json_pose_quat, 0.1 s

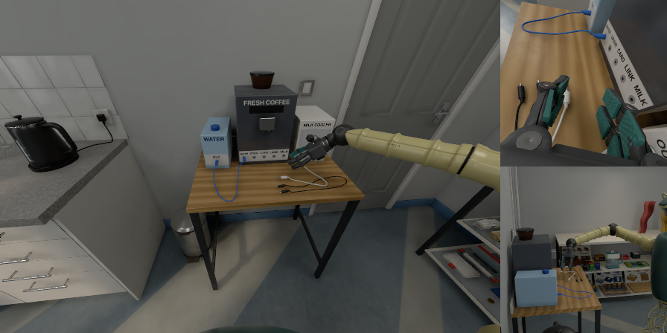R 821 -205 100, 20 72 -66, 97 -26 1, 56. Camera 138 -1 542, 82 0 -57, 1 -100 0
{"arm": {"position": [0.821, -0.205, 0.100], "rotation": [0.248, -0.723, -0.555, -0.329], "gripper": 0.056}}

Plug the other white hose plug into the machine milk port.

{"arm": {"position": [0.812, -0.195, 0.088], "rotation": [0.281, -0.674, -0.608, -0.313]}}
